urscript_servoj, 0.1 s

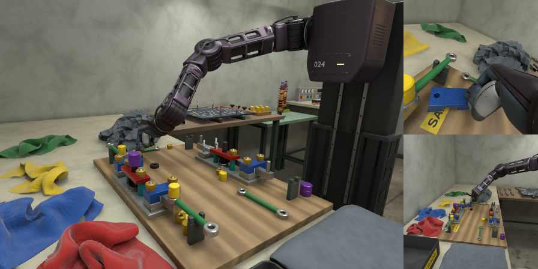R joints 77 34 -124 66 47 -71 158, 578 -357 48, 34 -14 -93, -5 -99 13, 0, tips 17 37 67, 15 38 104, 5 37 62, -8 33 56, -19 33 50. Torso joints 736. Base. Camera 873 404 319, -57 -78 -25, -81 58 3
servoj([1.3424, 0.5945, -2.1683, 1.1455, 0.8247, -1.2437, 2.7542])
rq_move(255)
set_thumb([0.017, 0.037, 0.067])
set_index([0.015, 0.038, 0.104])
set_middle([0.005, 0.037, 0.062])
set_ring([-0.008, 0.033, 0.056])
set_little([-0.019, 0.033, 0.050])
set_torso([0.736])
set_base([0.000, 0.000, 0.0000])

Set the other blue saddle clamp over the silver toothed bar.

servoj([1.3700, 0.6383, -2.2064, 1.2347, 0.8148, -1.2556, 2.7989])
set_index([0.014, 0.042, 0.105])
set_ring([-0.009, 0.033, 0.056])
set_base([0.000, 0.000, -0.0001])
